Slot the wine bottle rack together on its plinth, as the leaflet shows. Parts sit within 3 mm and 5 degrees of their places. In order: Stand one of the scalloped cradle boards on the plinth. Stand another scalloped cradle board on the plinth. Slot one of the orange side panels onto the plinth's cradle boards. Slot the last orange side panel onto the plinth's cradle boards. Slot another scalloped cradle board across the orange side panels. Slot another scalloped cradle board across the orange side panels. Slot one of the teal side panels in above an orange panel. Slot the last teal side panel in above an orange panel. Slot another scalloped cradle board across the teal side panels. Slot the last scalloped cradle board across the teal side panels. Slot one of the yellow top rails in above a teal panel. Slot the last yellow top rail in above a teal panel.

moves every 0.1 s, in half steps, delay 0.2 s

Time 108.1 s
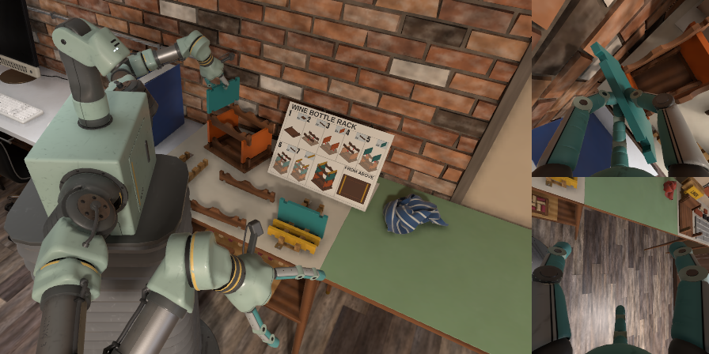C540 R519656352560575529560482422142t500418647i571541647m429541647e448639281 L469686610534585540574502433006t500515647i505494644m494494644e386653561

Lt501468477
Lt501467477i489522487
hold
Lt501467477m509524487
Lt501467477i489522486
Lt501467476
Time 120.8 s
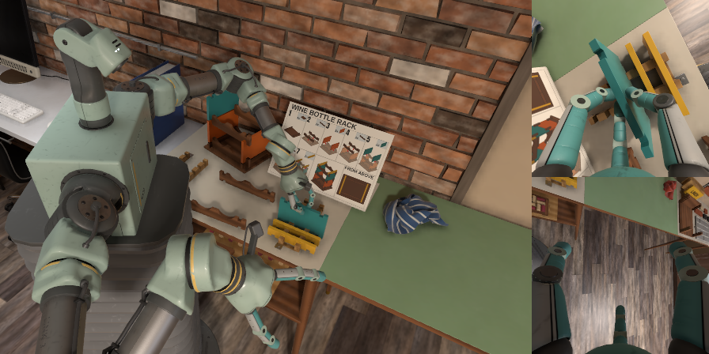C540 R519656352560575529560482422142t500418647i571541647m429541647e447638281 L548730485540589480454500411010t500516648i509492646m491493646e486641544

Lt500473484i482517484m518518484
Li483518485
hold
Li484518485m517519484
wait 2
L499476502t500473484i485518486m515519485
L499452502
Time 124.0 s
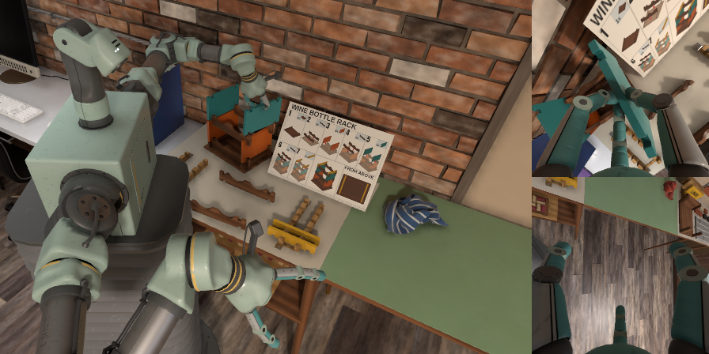C540 R519656352560575529560482422142t500418647i571541647m429541647e447638281 L508681570530589533569504427006t500516648i506494644m494494644e423635570

L489528527
L493516510
L496504502501498498500
Lt500471482
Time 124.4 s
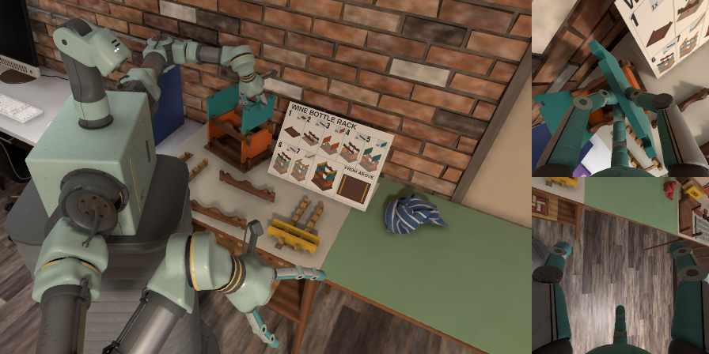C540 R519656352560575529560482422142t500418647i571541647m429541647e447638281 L506686577527589536574504433006t500516648i506494644m494494644e421637570

hold
hold
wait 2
L499496497
L499496494
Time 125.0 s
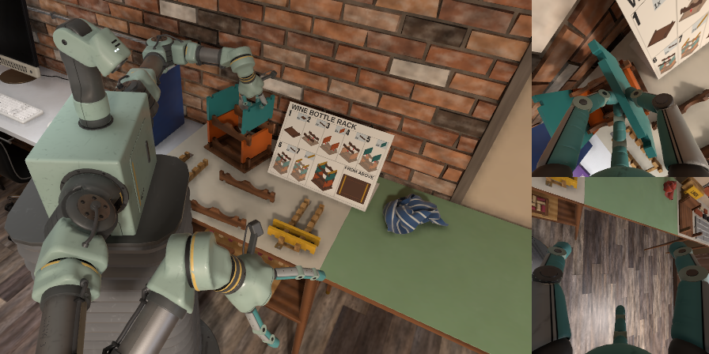C540 R519656352560575529560482422142t500418647i571541647m429541647e447638281 L506686578527589536575504434006t500516648i506494644m494494644e421637570

hold
hold
hold
hold
Lt500470481i495519492m507519491
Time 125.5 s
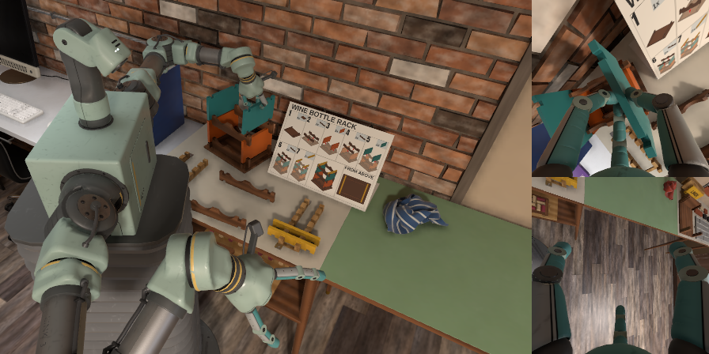C540 R519656352560575529560482422142t500418647i571541647m429541647e447638281 L506686577527589536575504434006t500516648i506494644m494494644e421637570

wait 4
Lt500471482i495518492m506518491
L497496501498502499500
L497498501497502498500
L498500503496504495500
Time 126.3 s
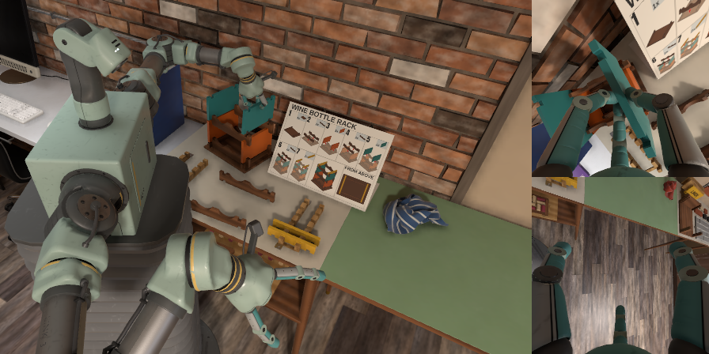C540 R519656352560575529560482422142t500418647i571541647m429541647e447638281 L506686577527589536575504434006t500516648i506494644m494494644e421637570

L498500503496504495500
L496500502496504495500
L496502502496504495500
L497504501
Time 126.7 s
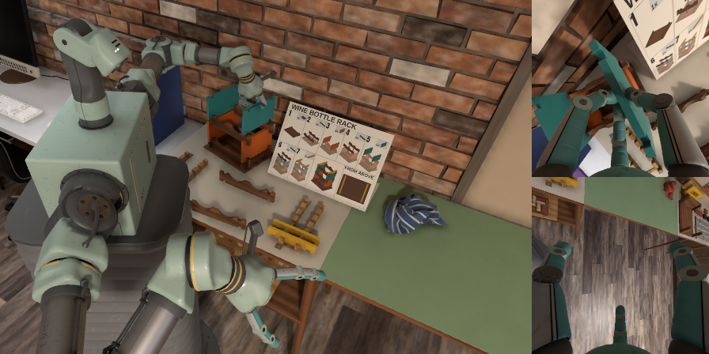C540 R519656352560575529560482422142t500418647i571541647m429541647e447638281 L506686578530589534573501432006t500516648i506494644m494494644e419638570

L497508501
L498510499
L497510498
L497510498
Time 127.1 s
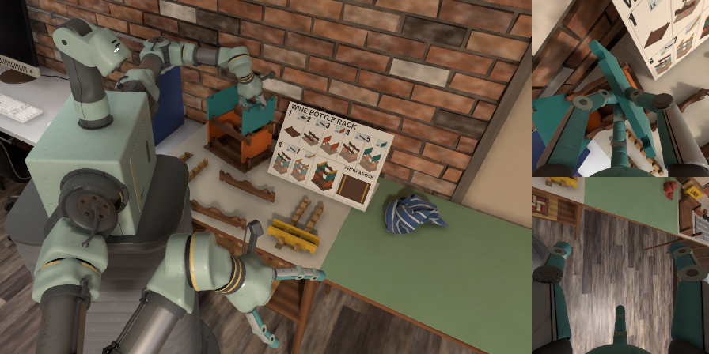C540 R519656352560575529560482422142t500418647i571541647m429541647e447638281 L506688578532589532573499431006t500516648i506494644m494494644e418639570

L497510498
L497512498
L498510499
L498510499
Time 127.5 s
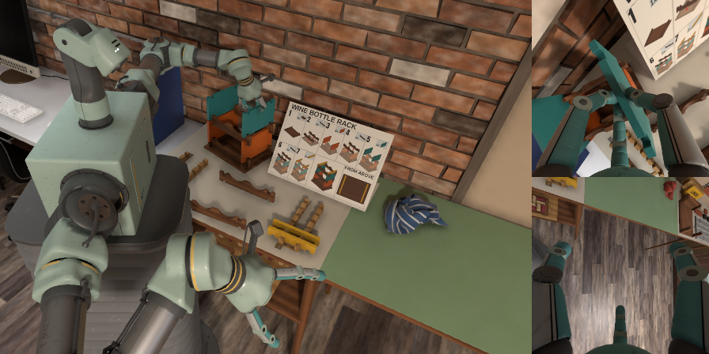C540 R519656352560575529560482422142t500418647i571541647m429541647e447638281 L506690578531589532573499431006t500516648i506494644m494494644e418639570

L498510499
L498510499
L498508499
hold
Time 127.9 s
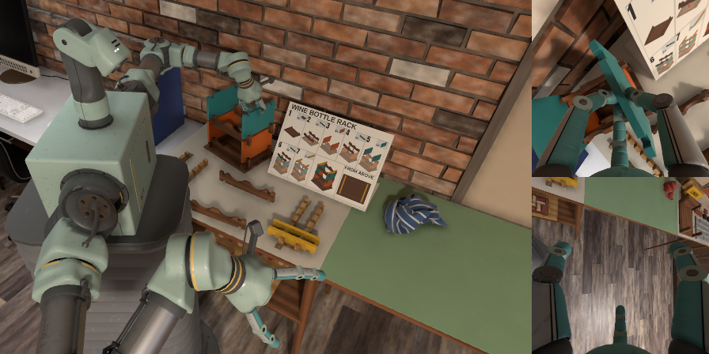C540 R519656352560575529560482422142t500418647i571541647m429541647e447638281 L506692578532589532573499431006t500516648i506494644m494494644e418639570

L497502498
hold
hold
hold
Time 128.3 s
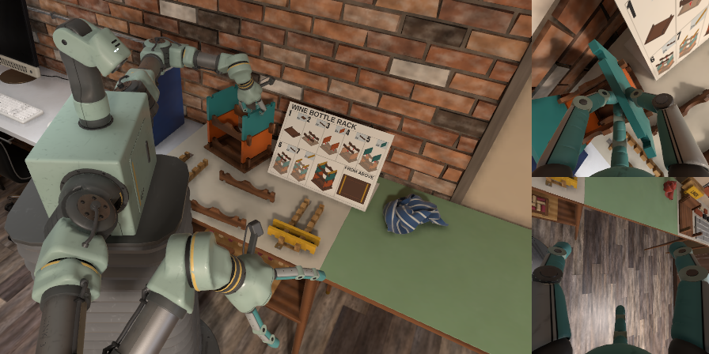C540 R519656352560575529560482422142t500418647i571541647m429541647e447638281 L506693578532589532573499431006t500516648i506494644m494494644e418639570

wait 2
Lt500483491i496509496m504509496
Lt500498500i500501500m500501500
Lt500501500i501499500m499499500
Lt500503500i502499500m498499500
Lt500503499i503499500m497499500
Lt500506499i508497501m492497501
Lt500511498i515494501m484493501
L498496499500498500500t500508499i514494502
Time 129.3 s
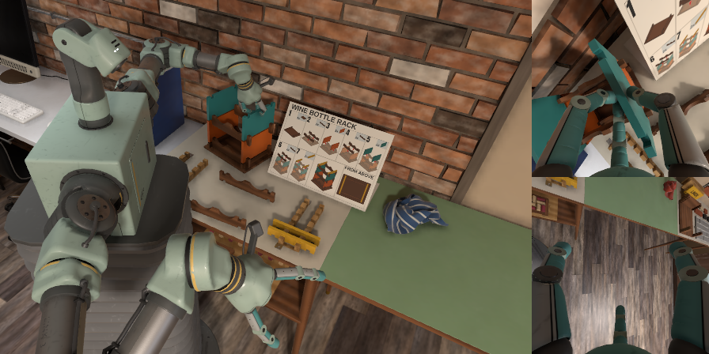C540 R519656352560575529560482422142t500418647i571541647m429541647e447638281 L506693578532589532573499431012t500519648i508492644m492492645e418639570

Lm490496501
Lt500501500i505498501
L497488501500500500500t500499500
L497468501
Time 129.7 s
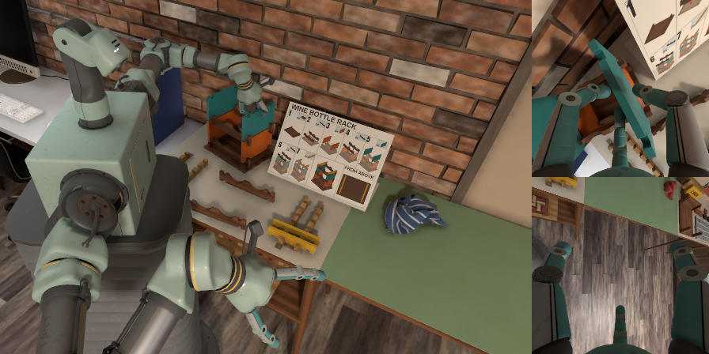C540 R519656352560575529560482422142t500418647i571541647m429541647e447638281 L506693578531589532573499432038t500529647i522487646m478486646e418639570

L497438501
L497404498
L493392486500494500500
L484404460500482500500
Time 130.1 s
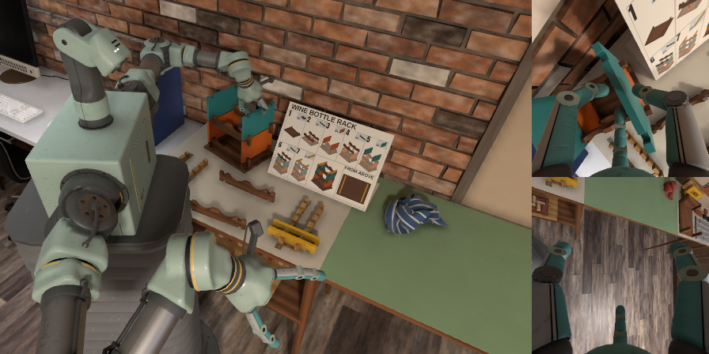C540 R519656352560575529560482422142t500418647i571541647m429541647e447638281 L506690578531589532573499432039t500528647i524486646m477486646e418638570

L472438430500466500500
L460484403500452500500
L453522384500442500500
L450546374500438500500
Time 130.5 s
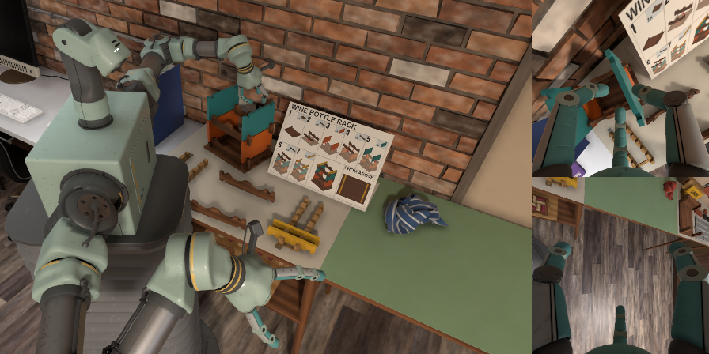C540 R519656352560575529560482422142t500418647i571541647m429541647e447638281 L504676574529589534578499437039t500528647i524486646m477486646e420636570

L447560372499436502500e586466491
Re504506501 L447566372499436502500e607462486
L447568375500434500500
L447570375502432501500
